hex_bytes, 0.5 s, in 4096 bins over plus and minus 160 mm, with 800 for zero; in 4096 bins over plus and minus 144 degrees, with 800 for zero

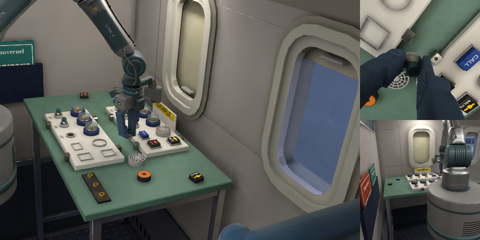R -109 676 1361, 1 100 1, 63 -1 78, 23. Base. Camera 755, 4 41 91, 100 -9 0

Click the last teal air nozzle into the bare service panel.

D395E47C87E98295D5D51800800800
